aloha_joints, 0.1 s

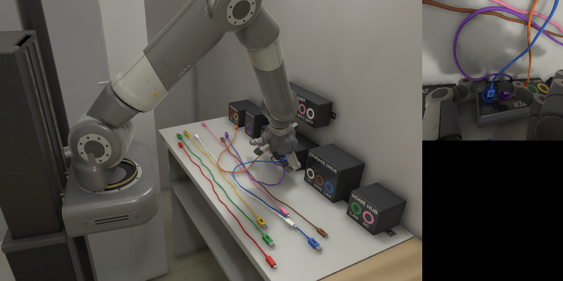R joints 15 39 33 115 -22 15 -82, 606 197 38, 26 32 -91, -29 92 24, 23, tips 0 -25 158, 30 125 157, 0 21 160, -30 125 157. Torso joints 703. Camera 123 -699 648, 22 85 -47, 97 -25 0
[0.258, 0.682, 0.577, 2.007, -0.392, 0.253, -1.438, 0.15, 0.000, -0.025, 0.158, 0.030, 0.125, 0.157, 0.000, 0.021, 0.160, -0.030, 0.125, 0.157, 0.703]

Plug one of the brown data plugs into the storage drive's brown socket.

[0.268, 0.671, 0.588, 2.013, -0.391, 0.261, -1.442, 0.14, 0.000, -0.024, 0.158, 0.030, 0.125, 0.157, 0.000, 0.022, 0.160, -0.030, 0.125, 0.157, 0.704]
